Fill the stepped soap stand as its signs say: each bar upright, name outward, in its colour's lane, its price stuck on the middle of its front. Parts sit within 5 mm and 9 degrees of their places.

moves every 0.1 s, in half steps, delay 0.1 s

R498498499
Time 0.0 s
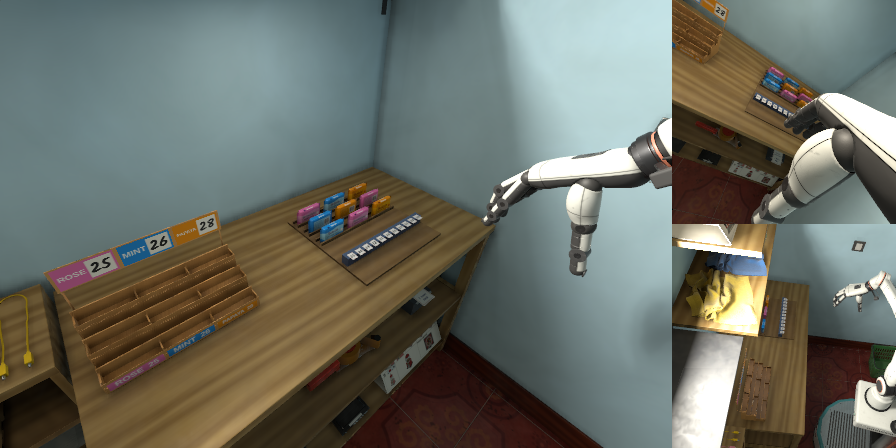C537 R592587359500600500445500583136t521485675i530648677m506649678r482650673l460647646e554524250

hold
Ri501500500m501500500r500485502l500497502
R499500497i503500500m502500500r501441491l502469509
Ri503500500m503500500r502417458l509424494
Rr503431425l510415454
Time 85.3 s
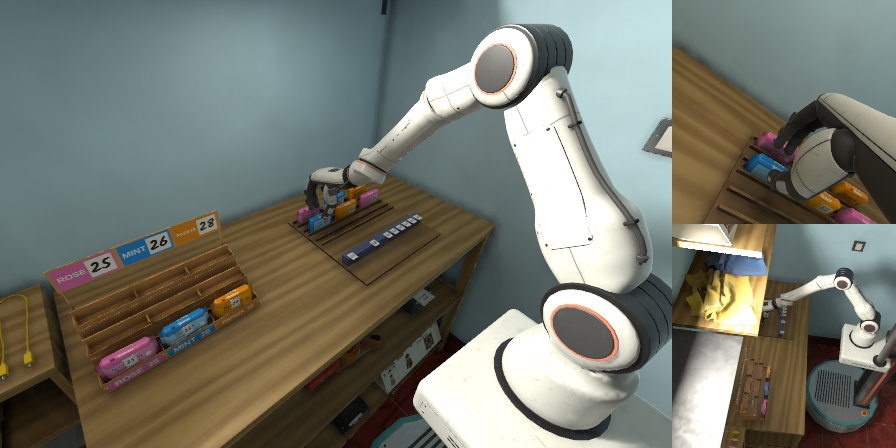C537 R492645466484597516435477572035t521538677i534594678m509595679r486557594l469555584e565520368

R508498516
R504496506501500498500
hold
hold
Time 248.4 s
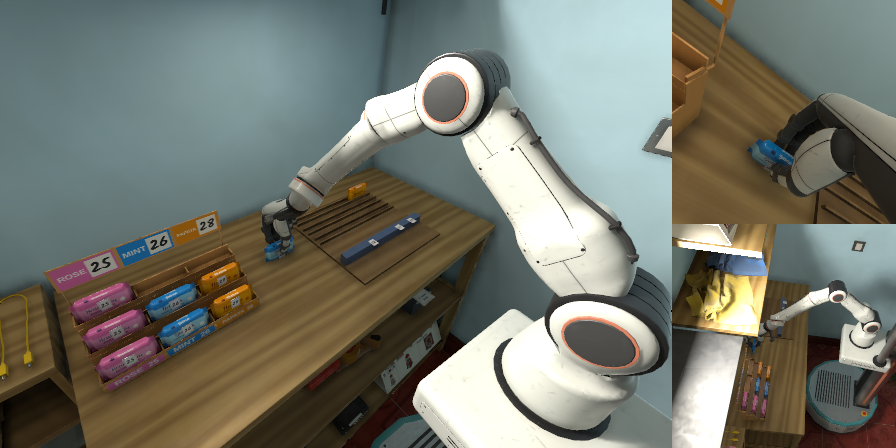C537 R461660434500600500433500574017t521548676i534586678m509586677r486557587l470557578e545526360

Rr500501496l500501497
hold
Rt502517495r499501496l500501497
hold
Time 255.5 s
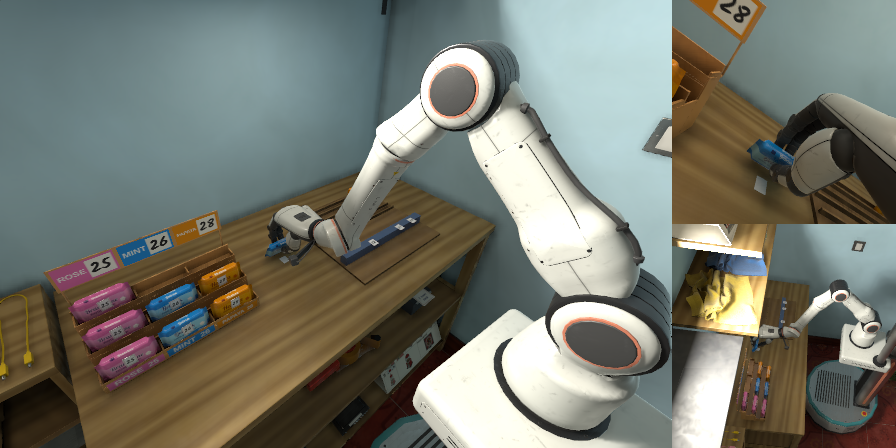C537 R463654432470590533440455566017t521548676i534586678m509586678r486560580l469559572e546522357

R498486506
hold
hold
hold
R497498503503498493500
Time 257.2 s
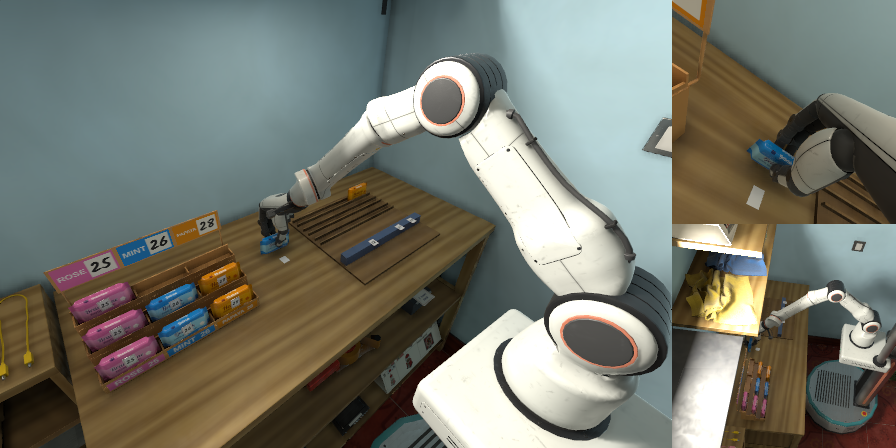C537 R457658439493600502432494573017t522548676i534586678m509586678r486560580l469559572e545528362

R499500502505502493500
R499502502
R502502501
R504504502
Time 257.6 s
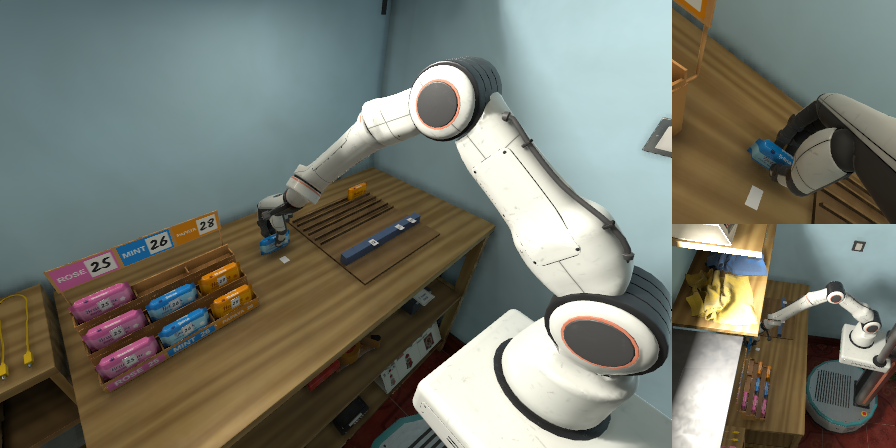C537 R457659440496600504433495574017t522548676i534586678m509585678r485561579l469560572e543529362

R503504499
hold
R503498499
hold
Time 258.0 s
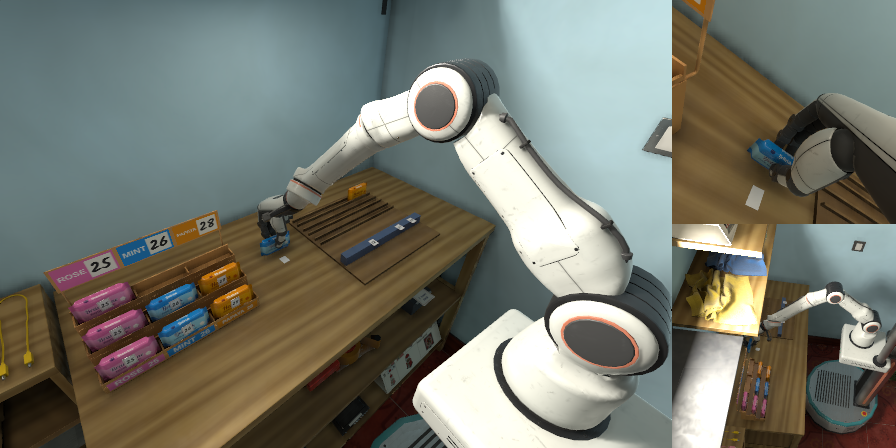C537 R457660440496600504432495574017t522548676i534586678m509585678r485561579l469560572e543529362

hold
Rt500509498i499496499m500496498
Rt501500500i500499500m500499500
Rt500499500i500501500m500501500
Rt500499500i500502500m500502500
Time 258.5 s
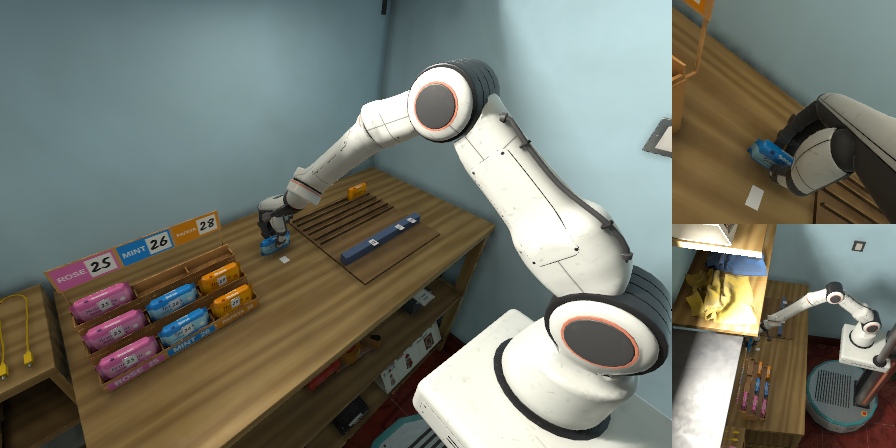C537 R457659440496600504432495574020t522545677i534587678m509586678r485561579l469560572e543529362

Rt500499500i500503500m500502500
Rt500498500i500503500m500503500
hold
Rm500502500r500498503l501498503
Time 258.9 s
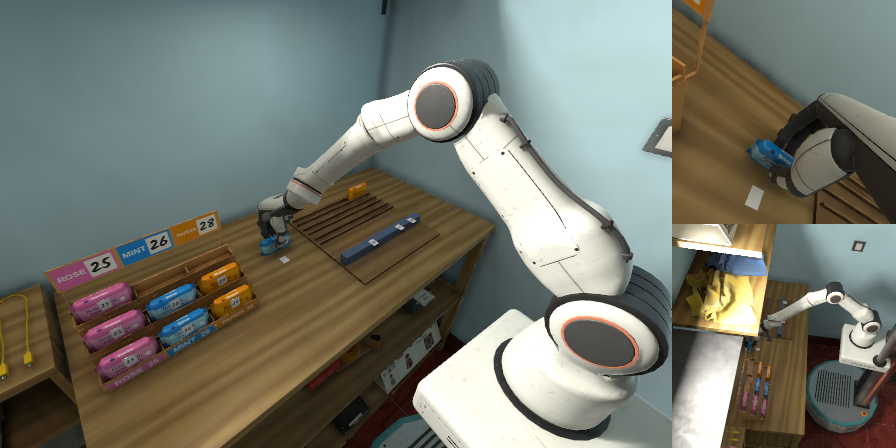C537 R457659440496600504432495574025t522544677i534591678m509589678r485561579l469560572e543529362

Rr500499505l500498505
Rt499499500r501496507l500497508
Rr501498509l500498507
Rr500499506l501500504
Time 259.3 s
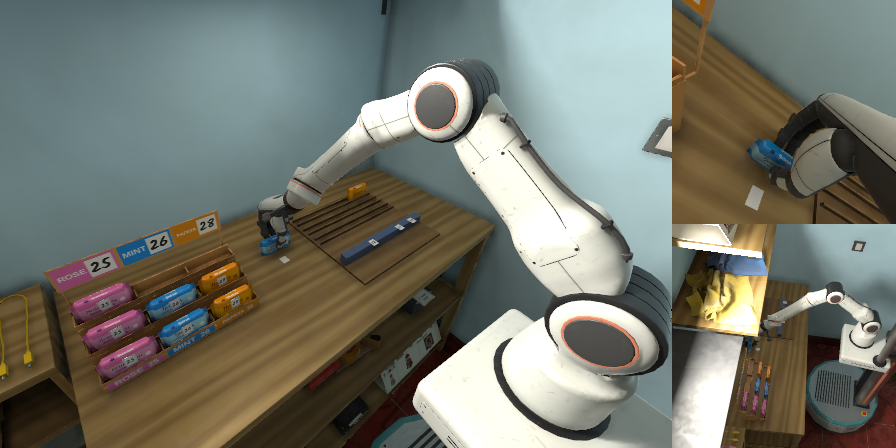C537 R457659440496600504432495574026t522543677i534591678m509590678r486557587l469556580e543529362

R503494499r499501505l501500502
R503488499r500500503l501500502
R503486499t500506500i500494500m500494500r500500503l501499503
hold
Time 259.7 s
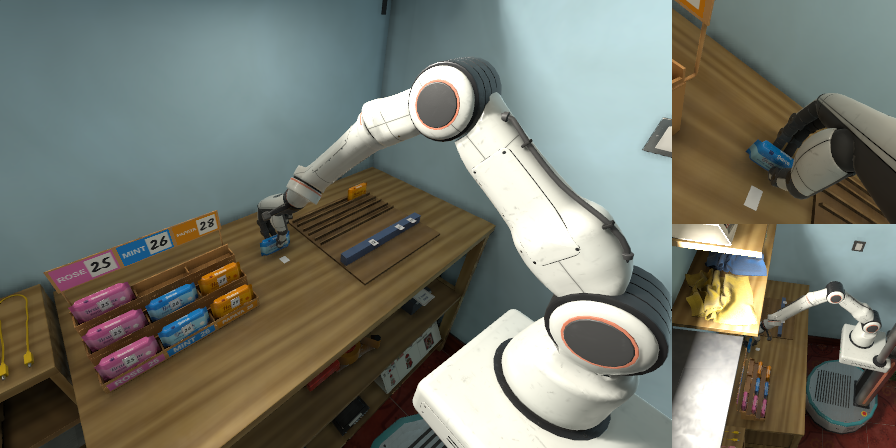C537 R457658440496600504433494574024t521544677i534590678m509589678r486557593l470556583e544529362

Rt500506500i500494500m500494500
Rt500502499i499498499m500499499
Rt501506498i499497499m500497498r500500498l500500499
Rt501510497i499495498m500496498r500500496l501500496
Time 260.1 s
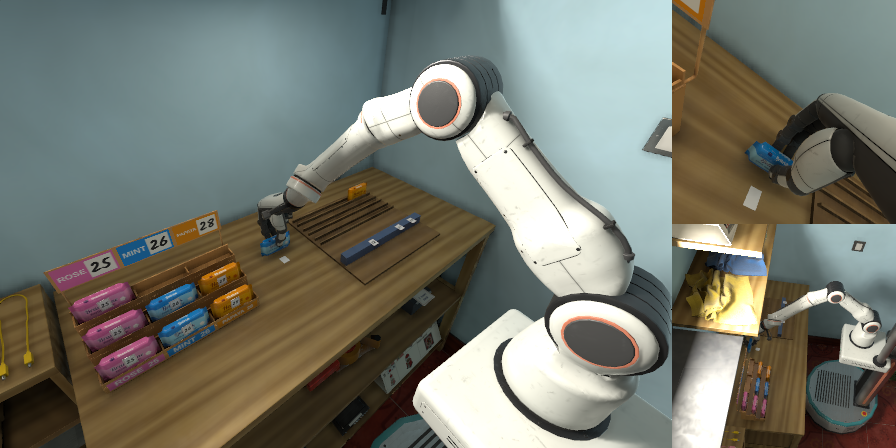C537 R457658440496600504433495574019t521546677i534586678m509586678r486557593l470555584e544528362

Rt501512497m499495498r500500496l501501496
Ri499494498r500500496l501501496
Rr500500496l501501496
Rm500495498r500500496
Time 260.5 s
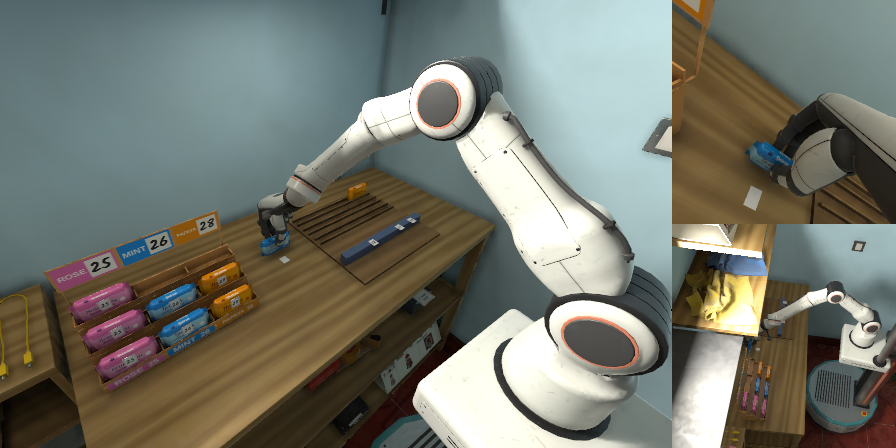C537 R457658440496600504433495574018t521547677i534586678m508585678r486557588l470557579e544528362

Rr500501496l500501497
Rr500501496l500501497
hold
Rr499501496l500501497
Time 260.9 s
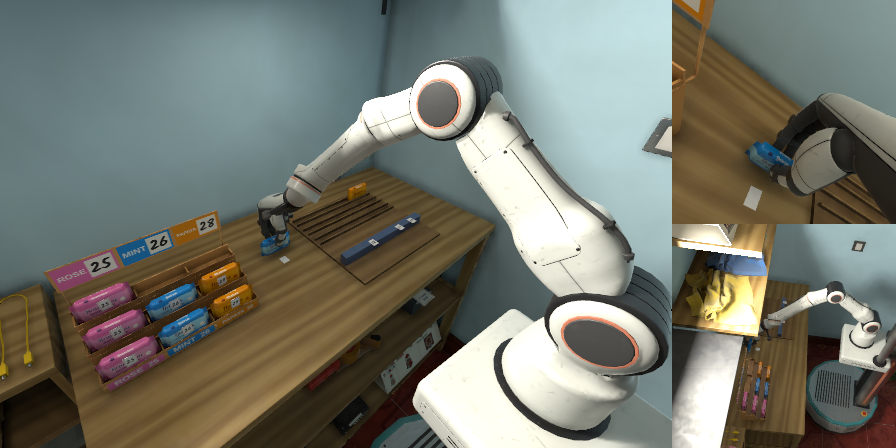C537 R457658440496600504433495574018t521547677i534586678m509585678r486558583l470558575e544528362

hold
R503492499
R501484498502500501500r500502499l500501499
R506470496503500503500
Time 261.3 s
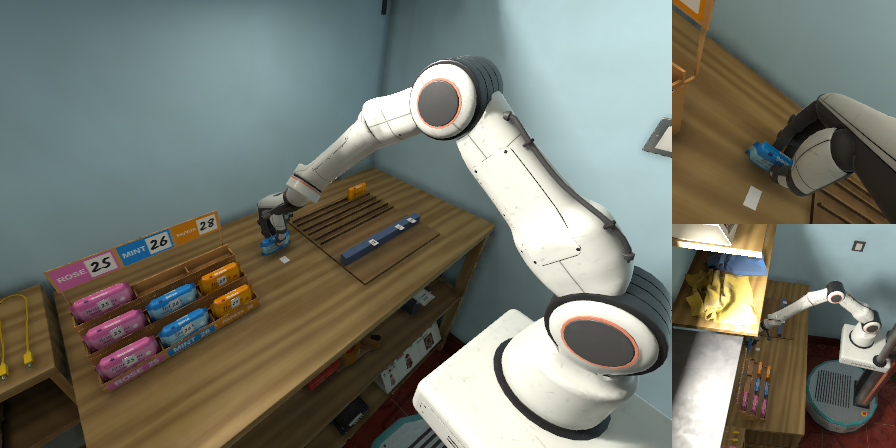C537 R457656440496600505433494574018t521547677i534586678m509585678r486559580l469559573e544528361

R516456492503498508500
R524456490502496512500r499502499
R526472489502498510500
R525486493501500507500
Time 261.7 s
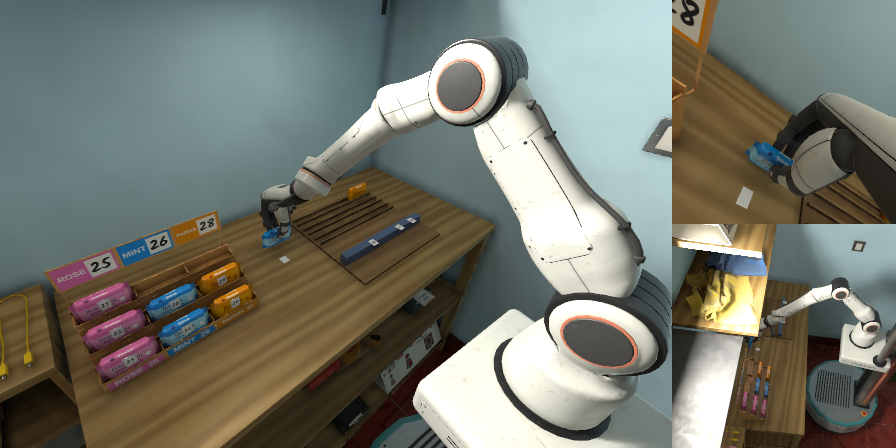C537 R460648439489599507432488572018t521547677i534586678m509585678r485561579l469560572e550521359

R524490495501502507500
R525490493501502507500
R524488490501500507500
R523486492501500507500
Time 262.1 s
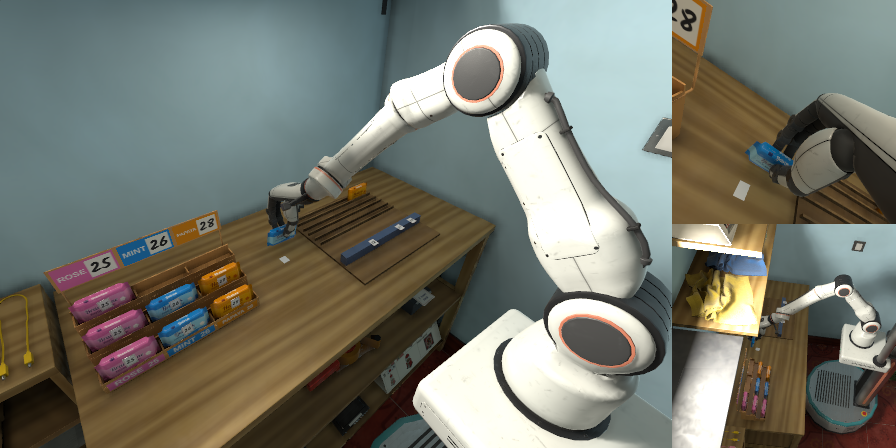C537 R465646438484598508433483572018t521547677i534586678m509585678r485561579l469560572e553518357

R531486489506500507500
R545486486510502508500
R554484486513504510500
R560484486516504509500
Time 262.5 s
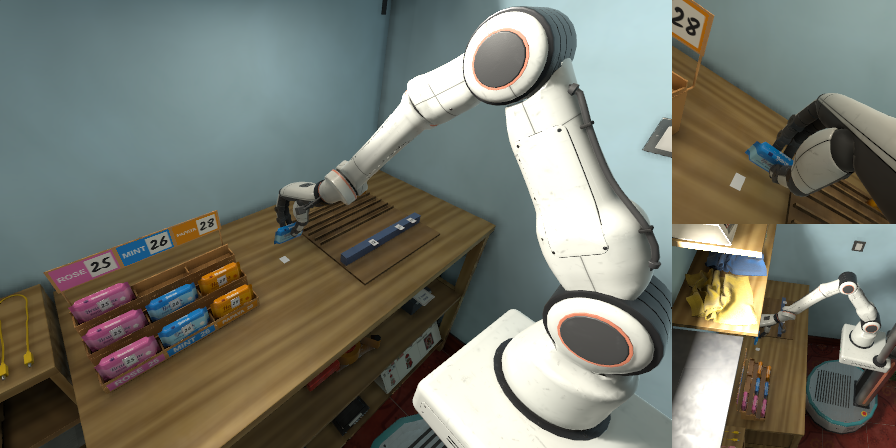C537 R473643436478596515436474572018t521547677i534586678m509585678r485561579l469560572e559513354

R579490481525502508500
R598494478534500508500
R606502479534498512500
R606506484530498517500
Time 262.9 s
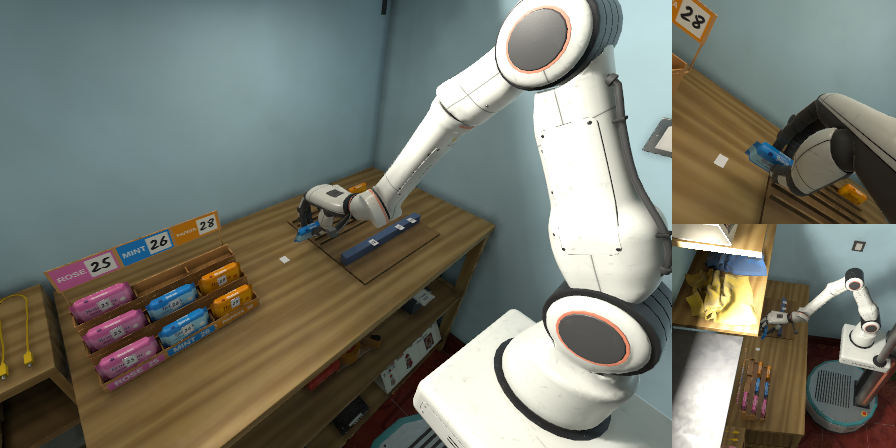C537 R492640434471588537439453564018t521547677i534586678m509585678r485561579l469560572e566509352

R604510485524500521500
R599510485519500523500
R591512484518500525500
R583514483517500527500
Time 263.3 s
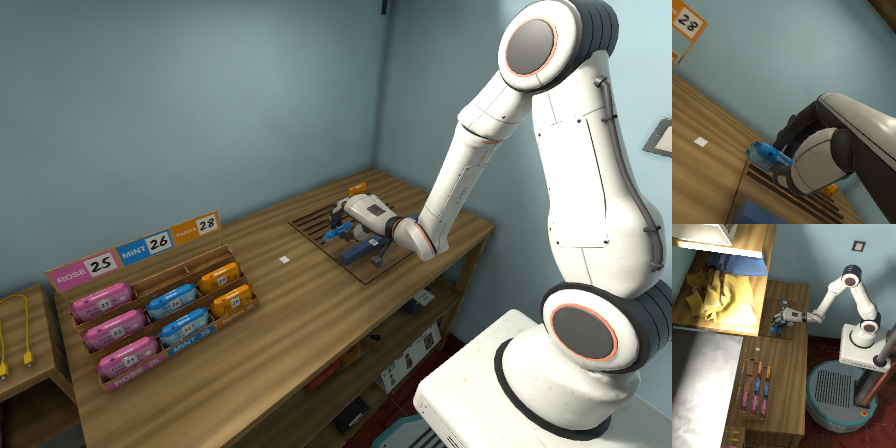C537 R513641431458575551448434554018t521547677i534586678m509585678r485561579l469560572e571514364

R568518483516498524500
R554524484516498520500
R538526486514500514500
R524522488510500508500
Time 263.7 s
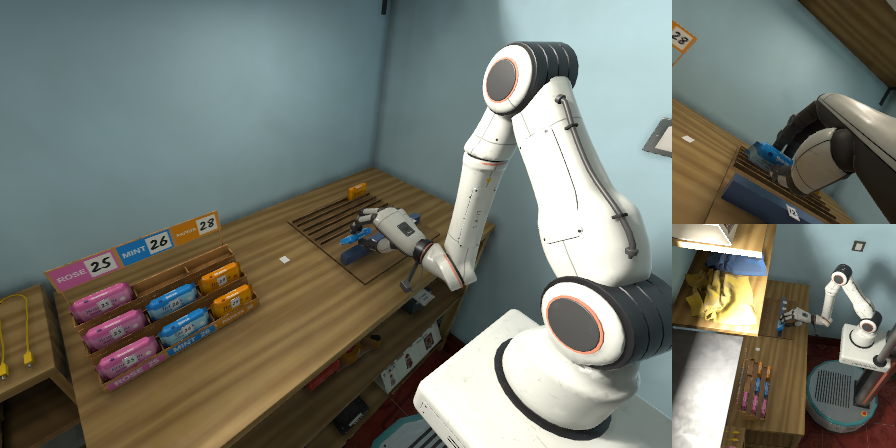C537 R526645428448561560459420545018t521547677i534586678m509585678r485561579l469560572e576528381

R512514492505498504500
hold
R501500498499500502500
hold
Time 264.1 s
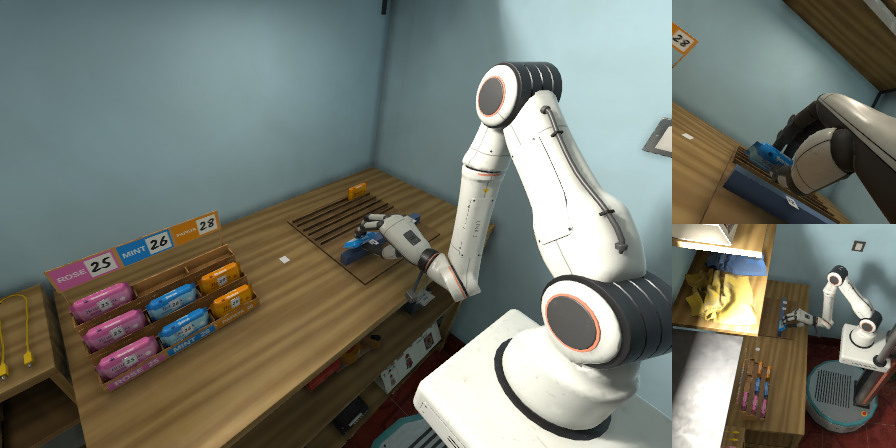C537 R526646427446559560460419544018t521547677i534586678m509585678r485561579l469560572e577532384

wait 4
R500498500
hold
hold
hold
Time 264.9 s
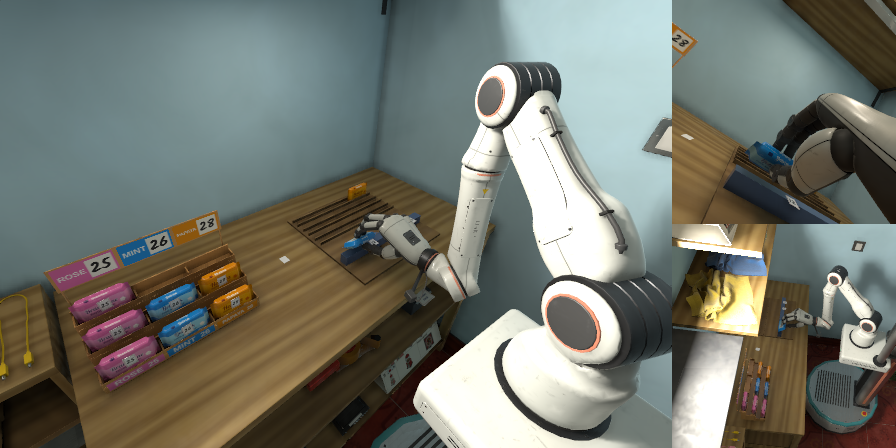C537 R526646428446559560460419544018t521547677i534586678m509585678r485561579l469560572e576532384

R498502495503500503500
R497508492505502504500
R495512491505502504500
R495512491505502504500
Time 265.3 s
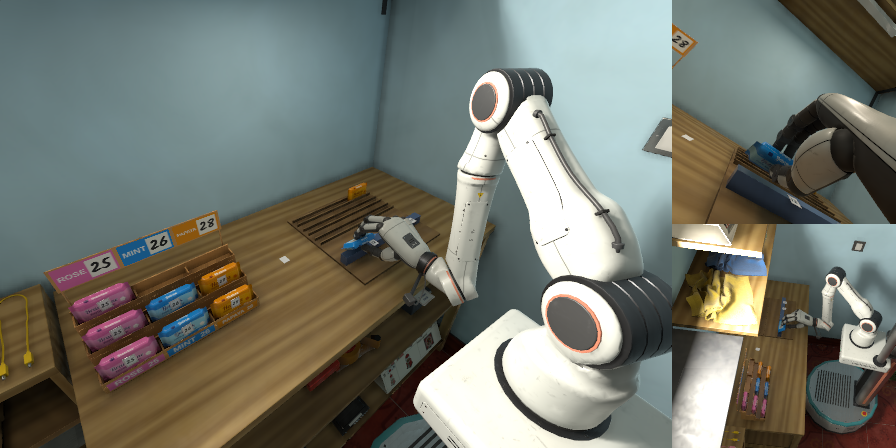C537 R526648427446557562462418542018t521547677i534586678m509585678r485561579l469560572e574536387

R499510493505500504500
R500508496
R503508499
R500504500t501508498i500497499m500496499
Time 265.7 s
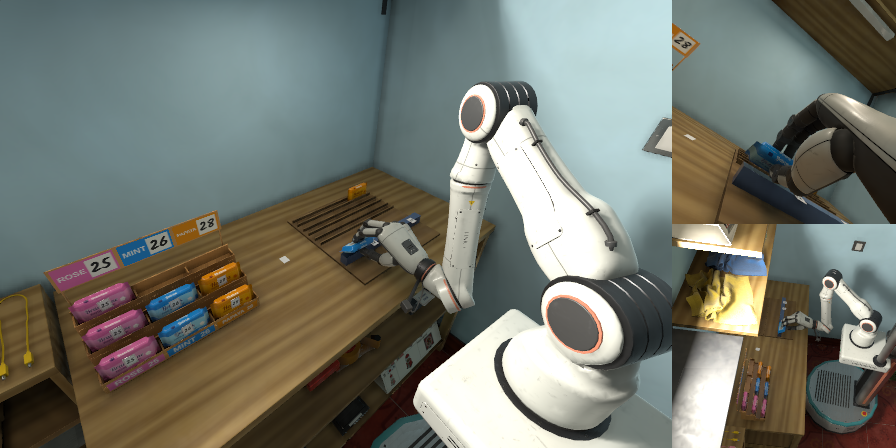C537 R525650426445554563464416540018t521547677i534586678m509585678r485561579l469560572e573541389

Rt500503500i500499500m500499500
R501500498t500499500i500501500m500501500
Rt500499500i500501500
Rt500498500i500502500m500502500
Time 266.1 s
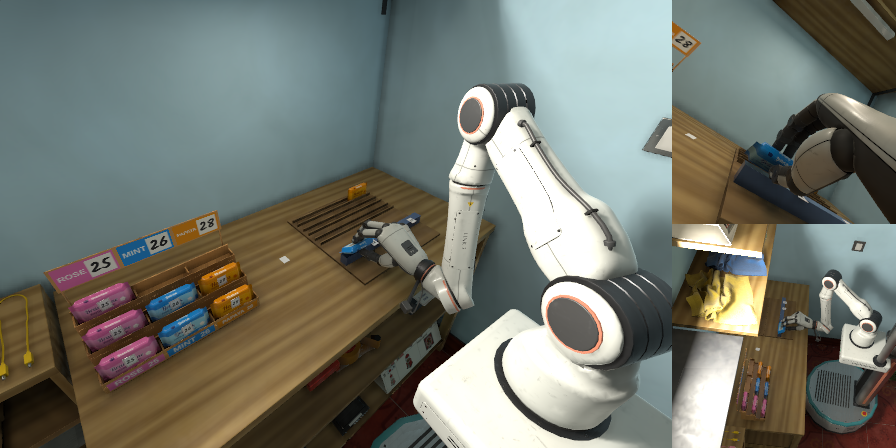C537 R525651426445554563464416540021t521544677i534587678m509587678r485561579l469560572e573541389

Rt500498500i500503500m500503500
Ri500502500
hold
Rt501499499i500501500m500501500
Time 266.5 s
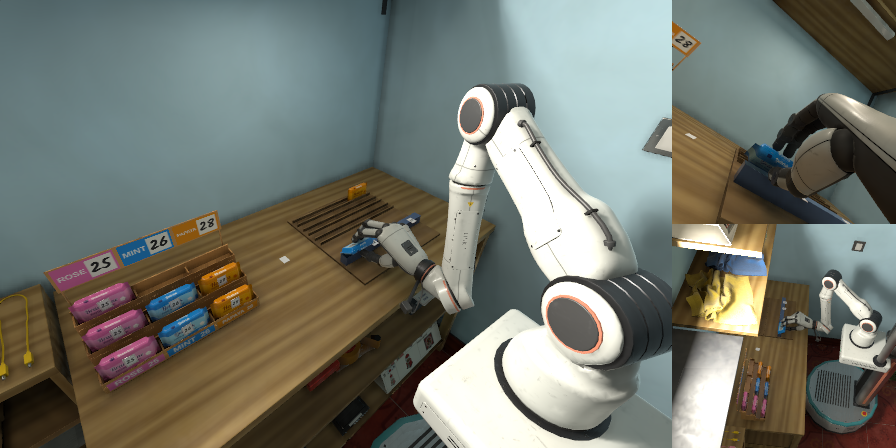C537 R525651426445554563464416540026t521542677i534589678m509589678r485561579l469560572e573541389

Rt501496499i500504500m500504500r500500504l500499502
R500498500r501496508l500497507
Rr501498505l500498505
R500498500t500498500i500502500m500502500r501498508l501498507
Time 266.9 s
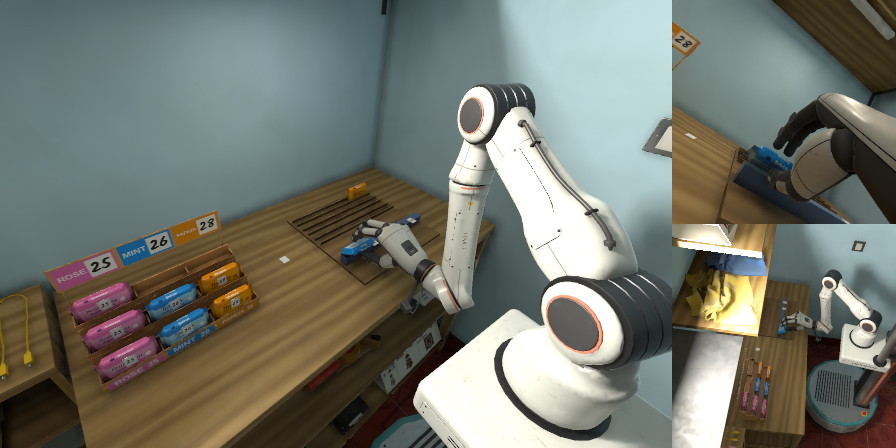C537 R525651426445554563464416540034t521538676i534593678m509593678r486558586l468557578e573541389

R499500502t500496500i500504500m500504500r500499507l502499506
R499504502502500501500t500496500
R498506499t500497500
R498506499502500501500t500497500i500502500m500502500r500500501l500500502
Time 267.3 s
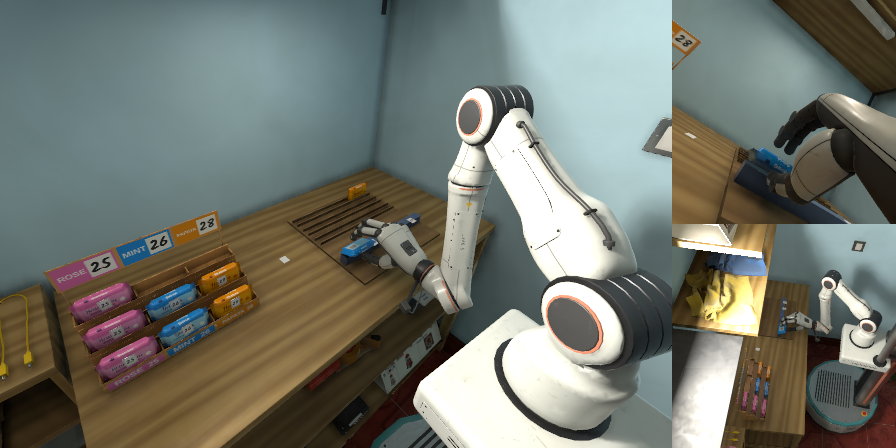C537 R524652427444554564464416540042t521533676i534597678m509597678r486557593l470556583e572543390

R497504503504500502500
R498506504503500503500
R496508505t501501500
R496506505
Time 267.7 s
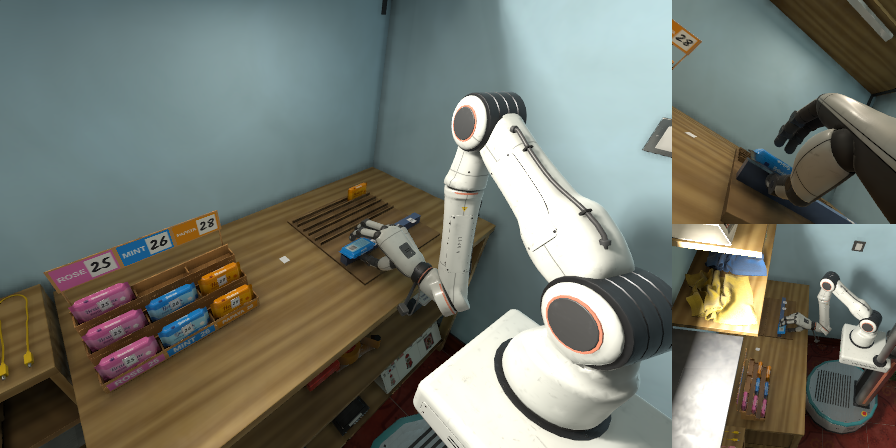C537 R524653428444552564465414538046t521531677i534598678m509598678r486557593l470556585e571546391

R497506503t501502500
R499506502t500502500
R499506502t500502500
R500506500
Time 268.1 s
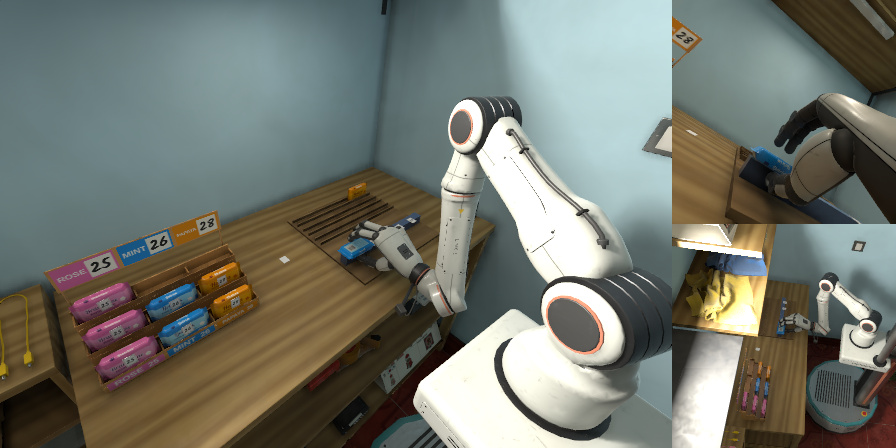C537 R523655429444552564465414538044t522533677i534598678m509598678r486557593l470556585e570547392

R501504498t500502500
Rt499501500
hold
hold
R508498492t500498500i500502500m500502500
